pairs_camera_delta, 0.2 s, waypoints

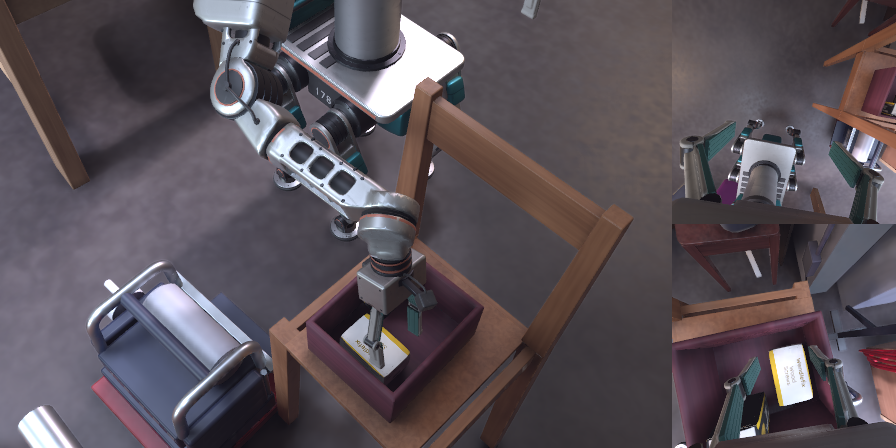R 102 198 1187, 10 77 62, -71 49 -50, 83. L 383 -398 1223, 0 56 83, -72 57 -39, 144. Camera 1765, 0 -56 -83

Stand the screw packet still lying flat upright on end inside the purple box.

R: position x=+1 y=+17 z=+12 rotation rx=+0.1 ry=-0.3 rz=-0.4 | L: position x=+0 y=+0 z=+0
